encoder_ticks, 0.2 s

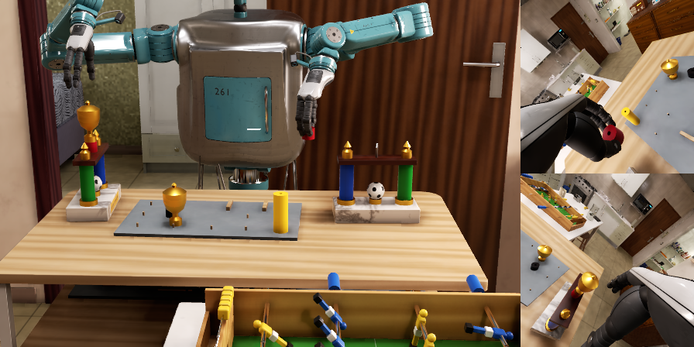R joints 85 69 -41 122 76 -98 44, 462 -329 317, 0 0 -100, 100 0 0, 96, tips 15 -12 123, 21 106 124, 4 106 125. L joints 130 59 -117 114 75 -58 53, 535 256 224, 0 0 -100, -99 15 0, 21, tips 15 -29 124, 24 -65 126, 6 -66 125. Torso joints 266. Base. Camera 2275 473 617, -94 -18 -27, -19 98 -1
3012,2838,1584,3434,2915,934,2549,96,15,-12,123,21,106,124,4,106,125,3528,2717,711,3349,2902,1394,2646,21,15,-29,124,24,-65,126,6,-66,125,266,0,0,2048

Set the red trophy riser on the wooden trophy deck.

3014,2837,1584,3433,2915,931,2548,96,15,-12,123,21,106,124,4,106,125,3587,2830,683,3350,2954,1377,2517,7,16,-44,120,23,-57,124,6,-58,122,266,0,0,2048
